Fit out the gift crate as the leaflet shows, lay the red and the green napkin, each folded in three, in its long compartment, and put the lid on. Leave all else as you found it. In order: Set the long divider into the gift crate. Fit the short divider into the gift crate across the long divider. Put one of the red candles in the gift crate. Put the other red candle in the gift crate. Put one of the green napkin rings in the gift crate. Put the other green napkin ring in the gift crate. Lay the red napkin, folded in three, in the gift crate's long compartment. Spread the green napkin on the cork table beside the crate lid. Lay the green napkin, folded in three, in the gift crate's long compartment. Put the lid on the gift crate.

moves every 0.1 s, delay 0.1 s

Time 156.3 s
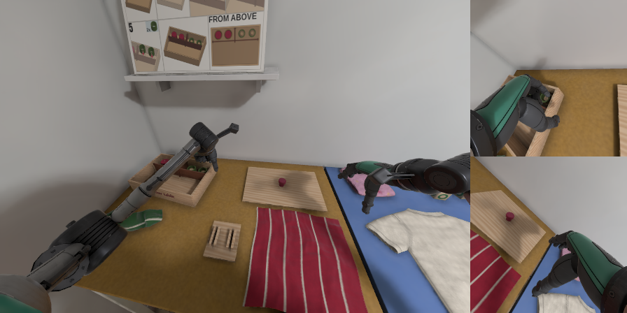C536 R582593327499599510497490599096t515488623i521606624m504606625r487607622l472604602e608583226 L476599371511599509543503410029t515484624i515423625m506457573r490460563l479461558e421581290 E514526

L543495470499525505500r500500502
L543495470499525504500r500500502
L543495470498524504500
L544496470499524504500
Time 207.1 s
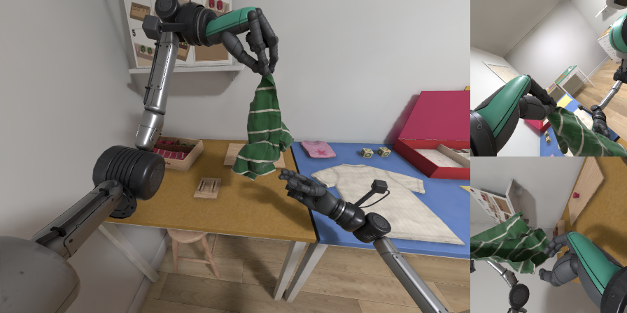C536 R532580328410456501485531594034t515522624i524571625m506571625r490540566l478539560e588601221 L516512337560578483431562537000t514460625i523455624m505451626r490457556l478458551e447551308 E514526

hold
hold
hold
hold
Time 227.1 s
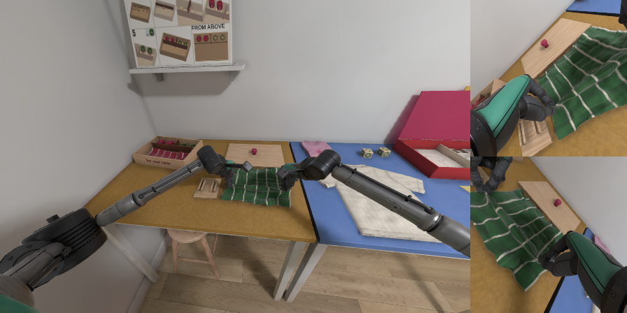C536 R544615352500600502479498598000t514540625i525545624m507550626r490540558l479540553e598567259 L491614361501600502475502403000t513464626i518452625m507451626r490460562l479460556e413577289 E514526

Rl500501499 Lr500500497l500499498
Rr500501499l500501499 Ll500499498
Rr500501499 Lr500499498l500499498
R500498500 L500498501i495510495r500499498l500499498
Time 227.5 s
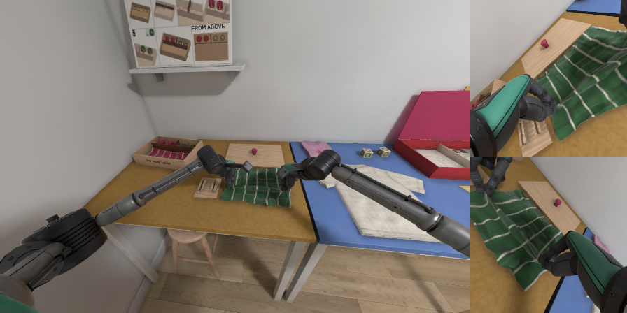C536 R544614353500600502479498598000t514540625i525545624m507550626r490541557l478541551e598567259 L491614361501600502475502403000t515463625i524455624m507452626r490460559l479459553e413577289 E514526

R501488502501500500500r499501499 L500488502501500501500
R501476505503499501500r499501499 L500476504503500501500r500499499
R501467506504498501500 L501467506504500500500l500499499
R501464507504498501500 L501463508505500500500r499499499
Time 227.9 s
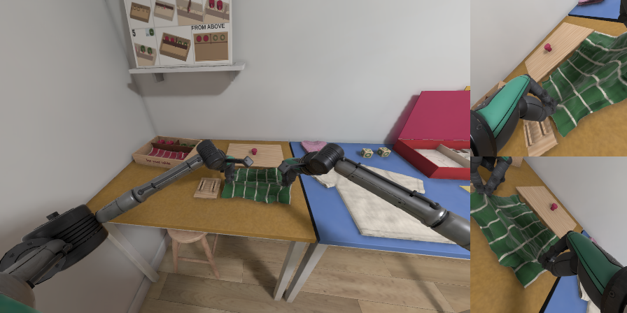C536 R544608354499600504478496597000t514540625i525545624m507550626r490542556l478542551e598566259 L491608362500600505475505403000t515463625i525455624m507452626r490459557l478459552e413576290 E514526

R502461508504499501500 L501462508505500500500r499499499
R501462507504499501500 L501461508505500500500r499498499
R500461507505498501500 L500461507504500501500
R498461507505498501500e501485505 L498461507505500501500
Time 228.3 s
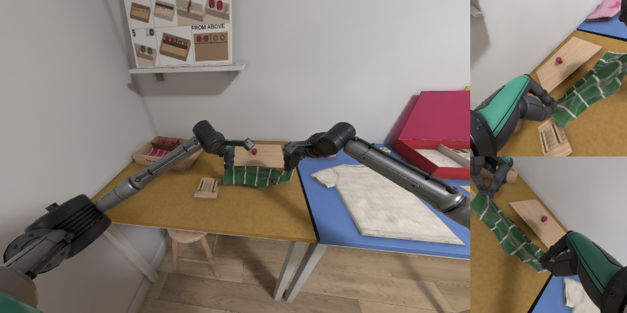C536 R544592358497599510476489597000t514540625i525545624m507550626r490543556l478542551e599561261 L491592366500599512475511404000t515463625i525456624m507452626r490457556l478458551e414572293 E514526

R491461506505500501500e498485508 L491462508505500500500
R481464504505502501500e493487511 L482464509505501500500e488484502
R469470501504503501500 L471470509504501500500
R461476499503504500500 L463475508504502500500
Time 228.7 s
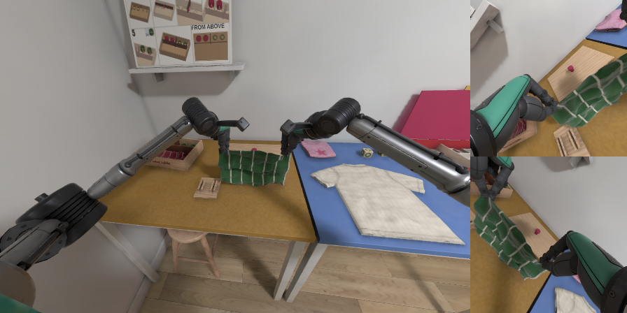C536 R539577360496598518477482596000t514540625i525545624m507550626r490543556l478542551e598556264 L486577370499598519474518405000t515463625i525456624m507452626r490457556l478458551e413566296 E514526

R456482496503505500500 L459481506504502499500
R454484495503506500500 L458484506503502499500
R453485495503506500500 L457485506503502500500
R453486496503506500500 L457484506503502500500
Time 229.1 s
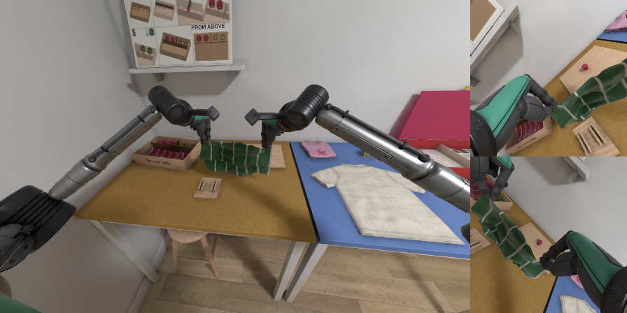C536 R521569359497597522485478596000t514540625i525545624m507550626r490543556l478542551e589553271 L470569373500597523472523407000t515463625i525456624m507452626r490457556l478458551e402562290 E514526

R454486496503506500500 L458484506503502500500
R454485495503506500500e466487515 L458484506503502500500
R454485495503506500500e464486514 L458484506503501500500
R454485495503506501500e461487512 L458485506503501500500e479485481
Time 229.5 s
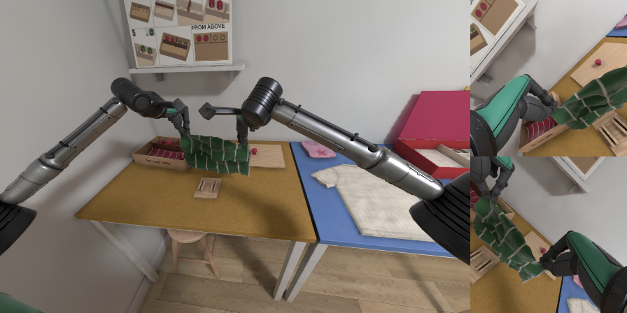C536 R502563358499596526493473596000t514540625i525545624m506549626r490543556l478542551e575549278 L452563376501596528469527409000t515463625i525456623m507452626r490457556l478458551e393557283 E514526

R457487496503505501500e463485509 L461486505503502499500
R462487496503504500500e467477507 L465486505503502499500
R473491497502503500500e478478504 L475491503502501500500
R485495498501502500500e487485502 L485495502
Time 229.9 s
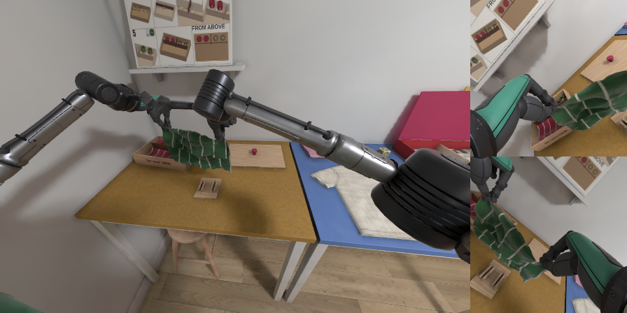C536 R484557356500595530500470595000t514540625i525545624m506549626r490543556l478542551e560542282 L436557379502595531468530410000t515463625i525456623m507452626r490457556l478458551e385551276 E514526

L495497501501500500500
R500499500
hold
hold
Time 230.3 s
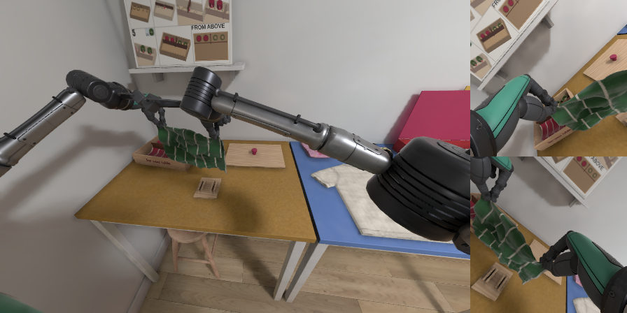C536 R482556356501595531501469595000t515540625i525545624m506549626r490543556l478542551e557538282 L434556379502595532468531411000t515463625i525456623m507452626r490457556l478458551e384550274 E514526

hold
hold
hold
R500500499
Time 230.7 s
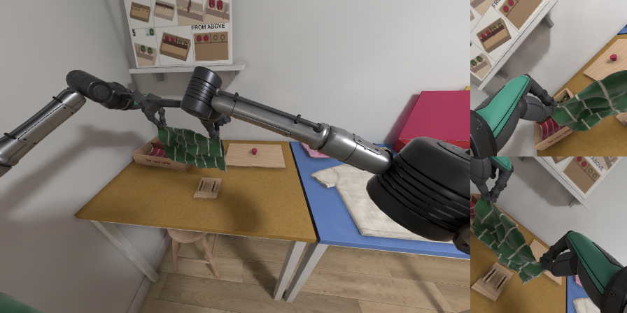C536 R482556356500595531501469595000t515540625i525545624m506549626r490543556l478542551e557538282 L434556379502595532468531411000t515463625i525456623m507452626r490457556l478458551e384550274 E514526

hold
L500500500
hold
hold
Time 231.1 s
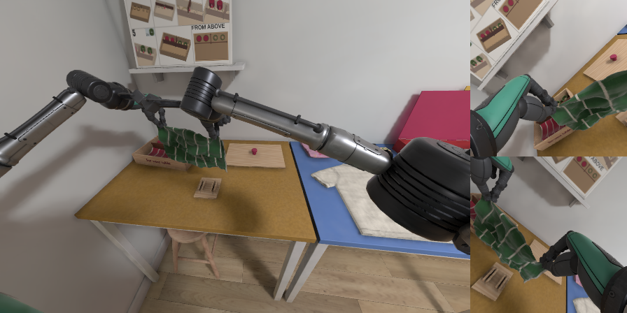C536 R482557356500595531501469595000t515540625i525545624m506549626r490543556l478542551e557538282 L434556379502595532468531411000t515463625i525456623m507452626r490457556l478458551e384550275 E514526

L500500499
hold
hold
hold
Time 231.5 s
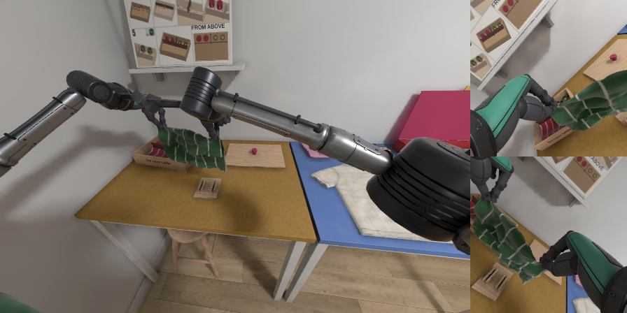C536 R482557356500595531501469595000t515540625i525545624m506549626r490543556l478542551e557538282 L434556379502595532468531411000t515463625i525456623m507452626r490457556l478458551e384550274 E514526

hold
hold
Le503505503
L501499500e507515505
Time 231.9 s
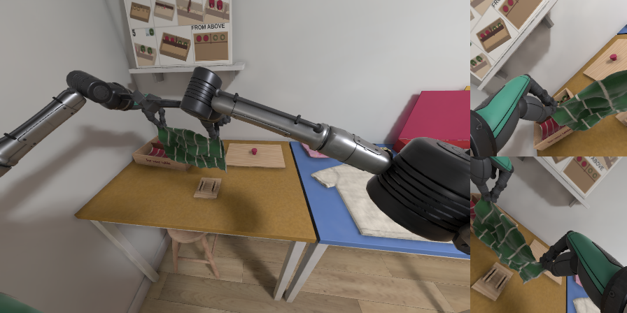C536 R482557356500595531501469595000t515540625i525545624m506549626r490543556l478542551e557538282 L434556379502595532468531411000t515463625i525456623m507452626r490457556l478458551e384550274 E514526

L501500500e512523508
Le515527509
L500501500e519529511
Le522530512
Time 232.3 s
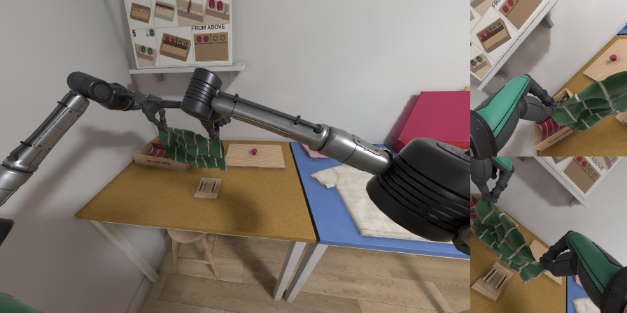C536 R482557356500595531501469595000t515540625i525545624m506549626r490543556l478542551e557538282 L434556379503595532468531411000t515463625i525456623m507452626r490457556l478458551e388559277 E514526

L500500500500501501500e526529512
L500500499e529527512
L500500499e531525512
Le525519510
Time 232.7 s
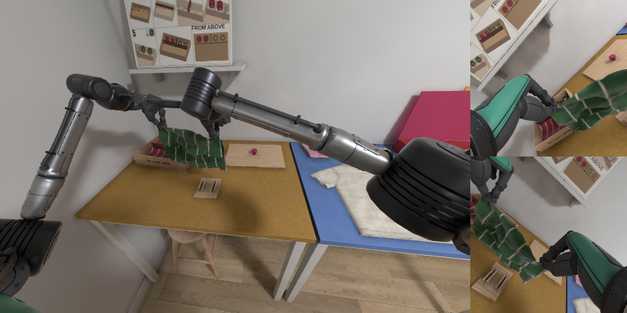C536 R482557356501595531501469595000t515540625i525545624m506549626r490543556l478542551e557538282 L434556379502595532467531411000t515463625i525456623m507452626r490457556l478458551e398571282 E514526

hold
hold
hold
hold
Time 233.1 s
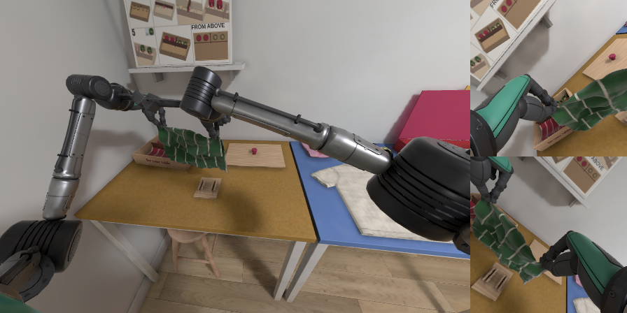C536 R482556356500595531501469595000t515540625i525545624m506549626r490543556l478542551e557538282 L434556379502595532467531411000t515463625i525456623m507452626r490457556l478458551e405575284 E514526

hold
B502501501
B506503503
B512506506
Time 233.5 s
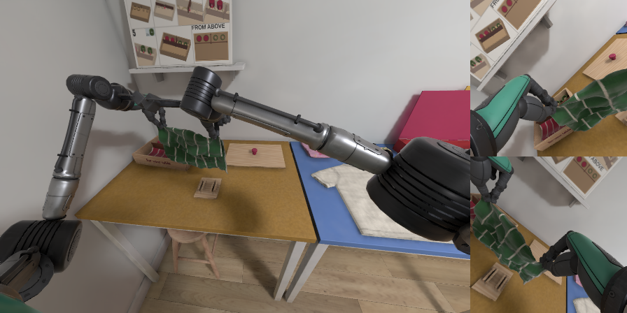C536 R482556356500595531501469595000t515540625i525545624m506549626r490543556l478542551e557538282 L434556379502595533467531411000t515463625i525456623m507452626r490457556l478458551e405575285 E514526

B517509509
B523511512
B528514515
L500501501 B532516517
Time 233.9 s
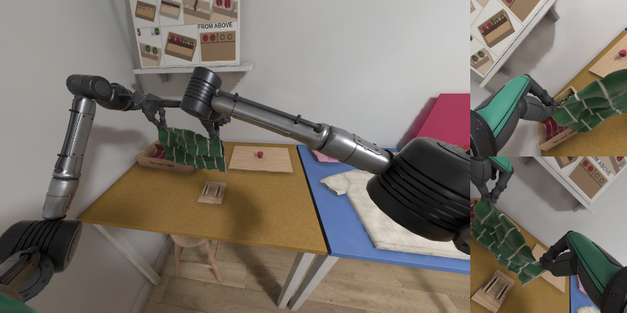C536 R482556356500595531501469595000t514540625i525545624m506549626r490543556l478542551e558538281 L434556379502595533467531411000t515463625i525456623m507452626r490457556l478458551e405575284 E514526

L500501501 B535518518
R499500501 B537518520
B538519521
Lm497513492 B538519520
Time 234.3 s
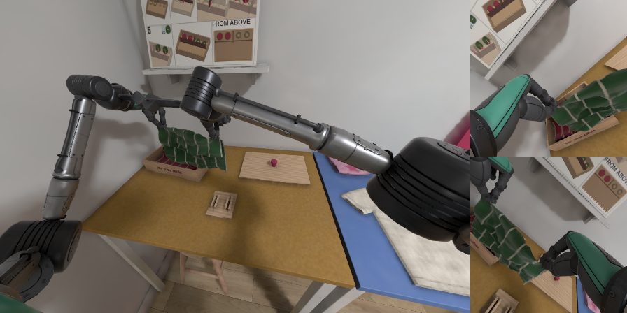C536 R482556356500595531501469595000t514540625i525545624m506549626r490543556l478542551e558538280 L434556379502595532467531411000t515463625i525456623m507452626r490457556l478458551e406575283 E514526

B537519519
B535518519
B533517518
B530515516
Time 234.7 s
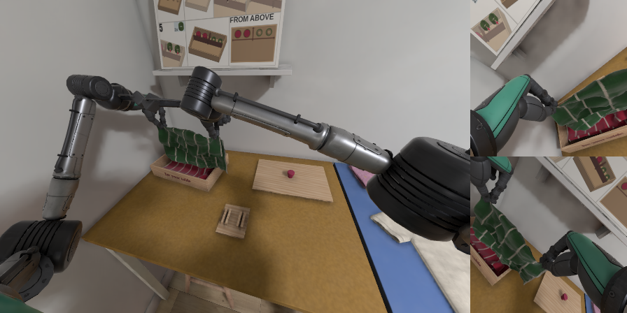C536 R482557356501595531501469595000t514540625i525545624m506549626r490543556l478542551e558538280 L434557379502595532467531411000t515463625i525456624m507452626r490457556l478458551e406575283 E514526

B525513513
B520510510
B514507507
B508504505
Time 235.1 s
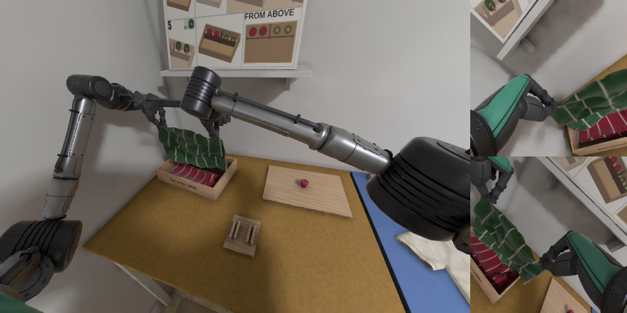C536 R482557356501595531501469595000t514540625i525545624m506549626r490543556l478542551e557538281 L434557379502595532467531411000t515463625i525456624m507452626r490457556l478458551e405575283 E514526

hold
hold
hold
hold
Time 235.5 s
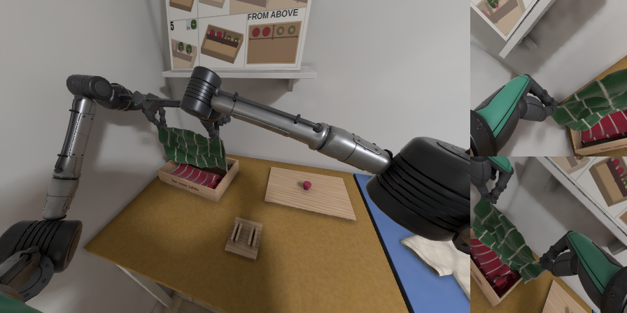C536 R482556356501595531501469595000t514540625i525545624m506549626r490543556l478542551e557538283 L434556379502595532467531411000t515463625i525456624m507452626r490457556l478458551e405575285 E514526

hold
hold
hold
hold
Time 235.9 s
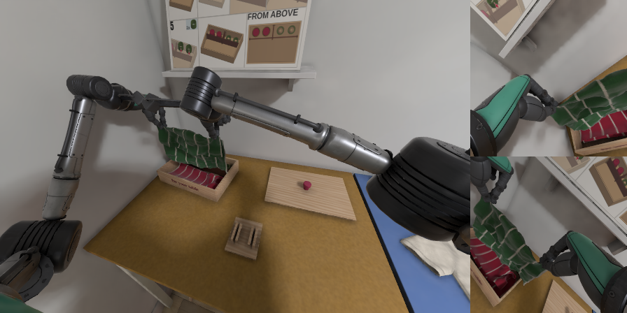C536 R482556356501595531501469595000t514540625i525545624m506549626r490543556l478542551e557538282 L434556379502595532467531411000t515463625i525456624m507452626r490457556l478458551e405575284 E514526

hold
hold
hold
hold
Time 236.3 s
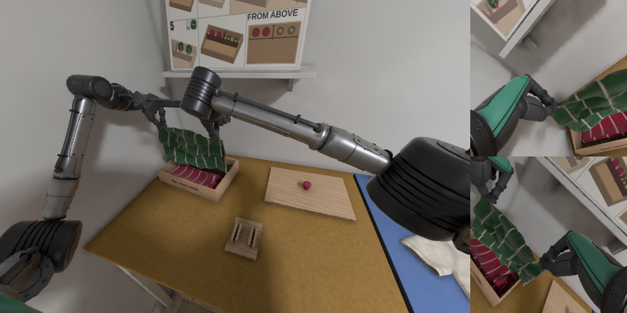C536 R482556356500595531501469595000t514540625i525545624m506549626r490543556l478542551e557538282 L434556379502595532467531411000t515463625i525456624m507452626r490457556l478458551e405575284 E514526

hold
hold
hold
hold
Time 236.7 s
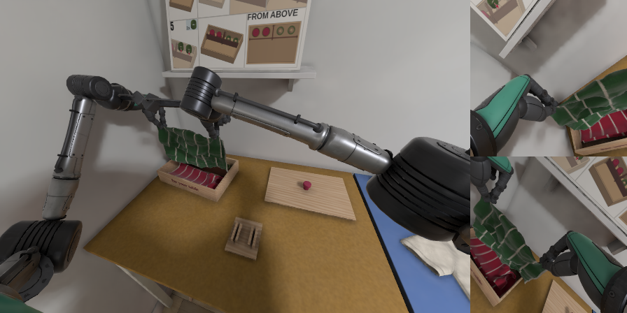C536 R482556356500595531501469595000t514540625i525545624m506549626r490543556l478542551e557538282 L434556379502595532467531411000t515463625i525456624m507452626r490457556l478458551e405575284 E514526

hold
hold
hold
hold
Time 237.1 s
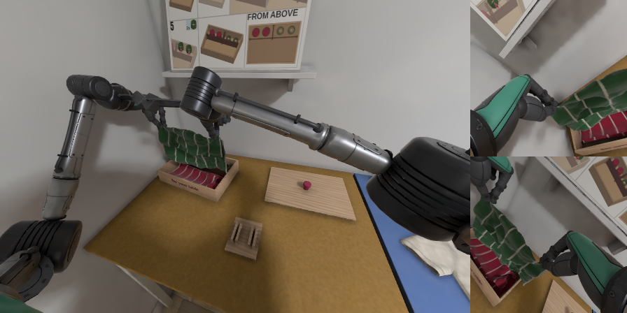C536 R482556356500595531501469595000t514540625i525545624m506549626r490543556l478542551e557538282 L434556379502595532467531411000t515463625i525456624m507452626r490457556l478458551e405575284 E514526

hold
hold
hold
R494501504e494494500 L496503509
R488503509e488488500 L492507519
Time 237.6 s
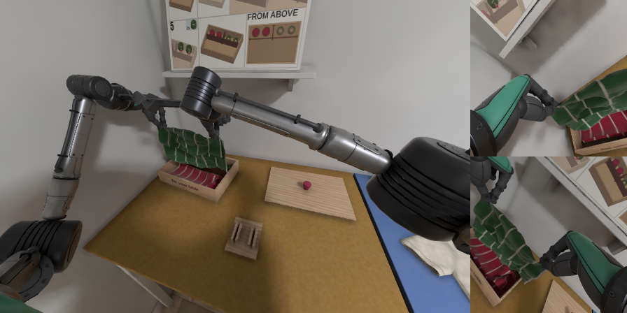C536 R482556356500595531501469595000t514540625i525545624m506549626r490543556l478542551e557538282 L434556379502595532467531411000t515463625i525456624m507452626r490457556l478458551e405575284 E514526

R483505512e482485500 L490510525
R484507513500501500500e481487499 L490512526500500499500
R488510513e484490499 L493514524
R494514513e489494499 L498517521
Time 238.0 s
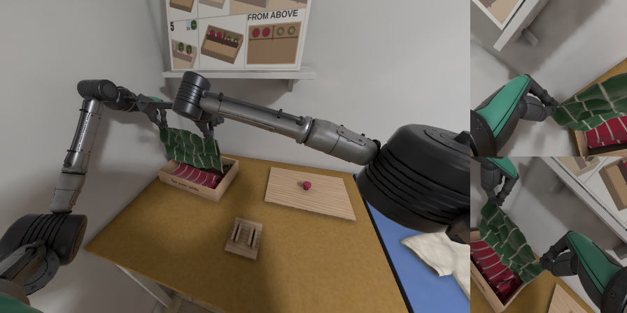C536 R476559361501595531502469595000t514540625i525545624m506549626r490543556l478542551e550533282 L430560388502595532467531411000t515463625i525456624m507452626r490457556l478458551e407573287 E514526

R501518512e496501500 L503521517
R504519511 L505520515
R505521510 L505522512
R504520509 L504521510
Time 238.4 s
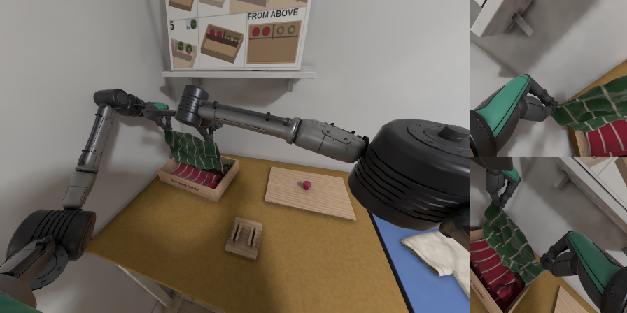C536 R475566366501595531502469595000t514540625i525545624m506549626r490543556l478542551e547532282 L430568396503595532467531411000t515463625i525456624m507452626r490457556l478458551e410574289 E514526

R504519507 L503520507
R503517504 L502518505
R502509502 L502510502
hold
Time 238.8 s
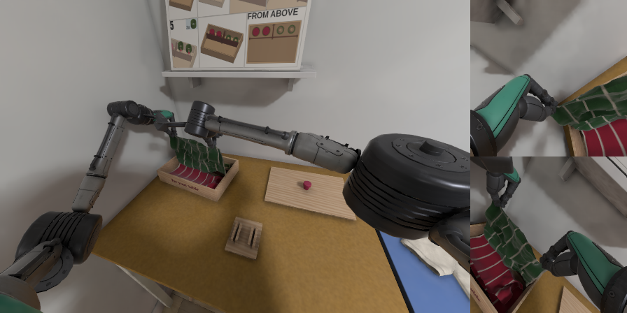C536 R477574369501595531502469595000t514540625i525545624m506549626r490543556l478542551e547537282 L432577399503595532467531411000t515463625i525456624m507452626r490457556l478458551e412576289 E514526

L500499500
hold
R500500500
hold
hold
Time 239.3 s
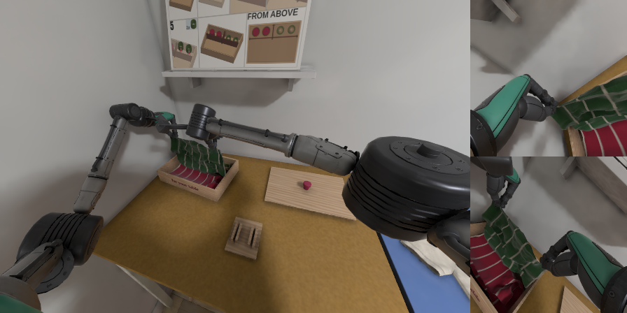C536 R477575369501595531502469595000t514540625i525545624m506549626r490543556l478542551e547537282 L432578399502595532467531411000t515463625i525456624m507452626r490457556l478458551e412577289 E514526

hold
R500500498 L499500498
R498503494 L496503491
R496507489 L492506483
R494510486 L490507478
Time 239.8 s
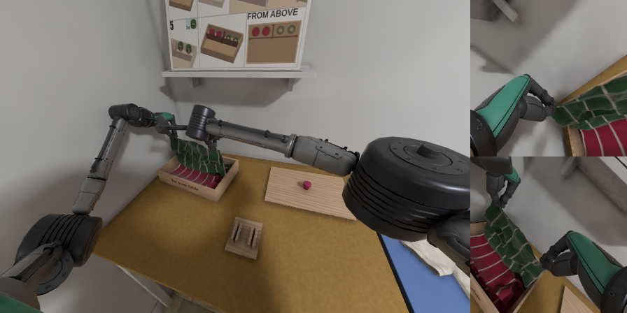C536 R476575368501595531502469595000t514540625i525545624m506549626r490543556l478542551e547538282 L431578398502595532467531411000t515463625i525456624m507452626r490457556l478458551e411577287 E514526

R493511485e502502500 L489507477
R493511485 L489508477
R493511485 L490509477
R493513486 L490511479
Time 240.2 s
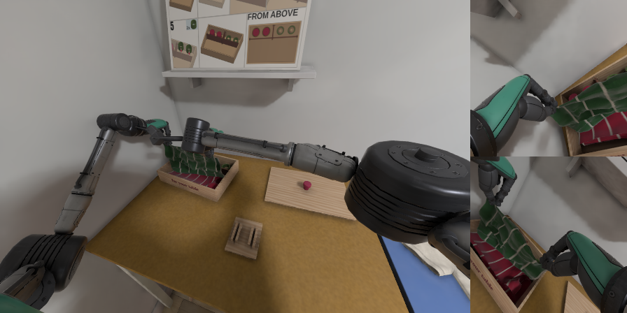C536 R474580363501595531502469595000t514540625i525545624m506549626r490543556l478542551e548539282 L427582389503594533467532411000t515463625i525456624m507452626r490457556l478458551e406582279 E514526

R494513486 L491512481
R494514487 L493513483
R495515488 L494514485
R495514489e499516499 L494515487
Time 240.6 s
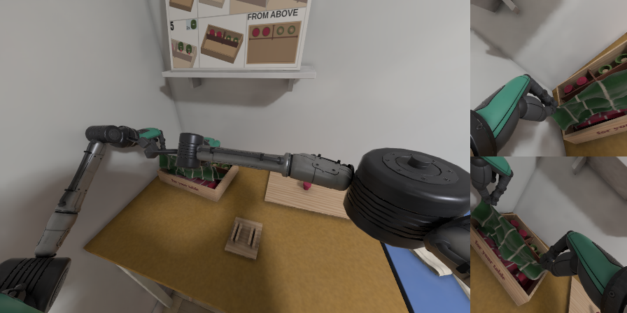C536 R471585357501595531502469595000t514540625i525545624m506549626r490543556l478542551e548542282 L423587381503595532468532411000t515463625i525456624m507452626r490457556l478458551e402586270 E514526

R496512490 L495513489
R497508494 L497508494
L499502498
hold
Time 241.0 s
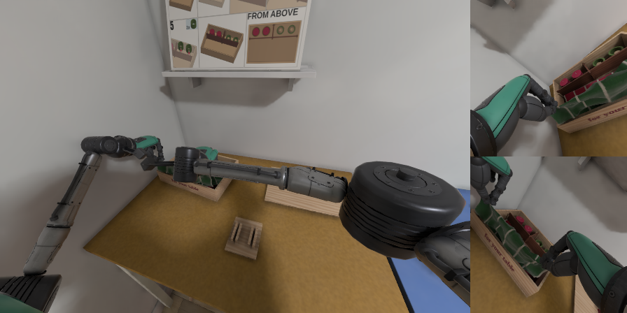C536 R469590353501595531502469595000t514540625i525545624m506549626r490543556l478542551e548547282 L421592376503595532468532411000t515463625i525456624m507452626r490457556l478458551e401589265 E514526

hold
hold
hold
hold
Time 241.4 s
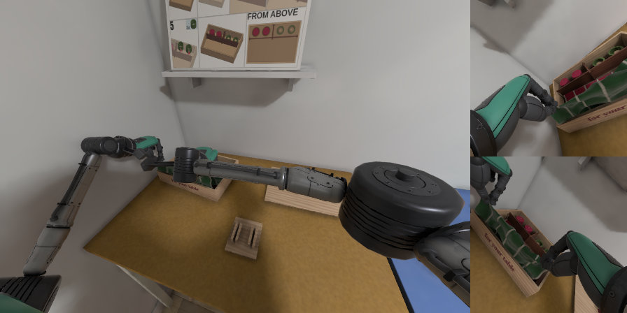C536 R469590353501595531502469595000t514540625i525545624m506549626r490543556l478542551e548547282 L421592376503595532468531411000t515463625i525456624m507452626r490457556l478458551e401589265 E514526

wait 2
R502492504 L503491505
R504484508 L506482511
R505479511 L507476515
R505480511 L508477515
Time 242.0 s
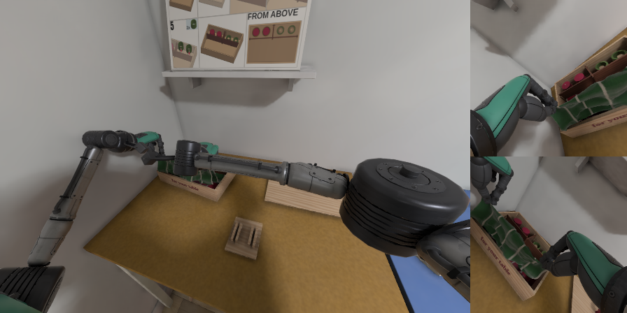C536 R470586355501595531502469595000t514540625i525545624m506549626r490543556l478542551e548545282 L423587379503595532467531411000t515463625i525456624m507452626r490457556l478458551e401587268 E514526

R505481511 L508478516
R505483512 L509481517
R506486512 L509485519
R506489513 L510490521
